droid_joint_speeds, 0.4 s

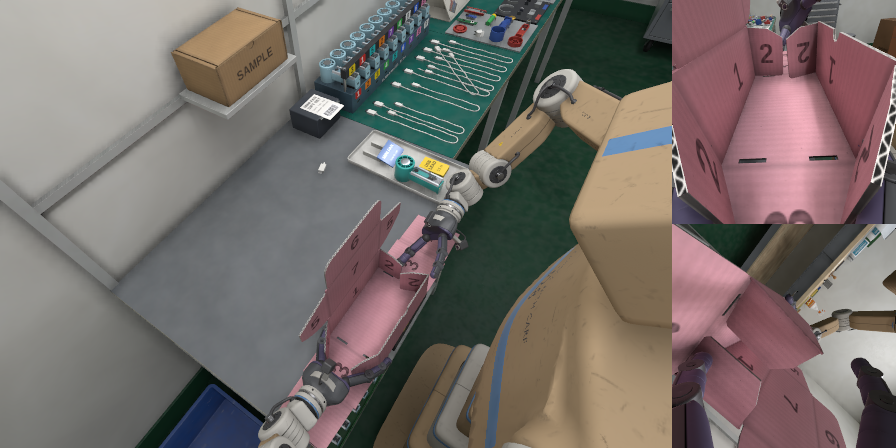R joints 72 54 -122 107 13 32 13, 315 -90 880, 2 98 -19, -65 15 75, 126, tips 0 -77 145, 0 74 147. L joints 45 49 -73 93 -31 30 123, 347 99 819, 0 -94 -34, -100 0 -2, 125, tips 0 74 145, 0 -68 148. Torso joints 462. Base. Camera 179 316 1644, 37 -45 -81, -82 -56 -7

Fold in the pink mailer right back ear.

[-0.01, -0.08, 0.02, -0.02, 0.02, -0.06, 0.02, 0.07, 0.000, 0.006, 0.001, 0.000, 0.000, 0.000, 0.00, 0.00, 0.00, 0.00, 0.00, 0.00, 0.00, 0.13, 0.000, 0.000, 0.000, 0.000, 0.000, 0.000, 0.000, 0.000, 0.000, 0.000]
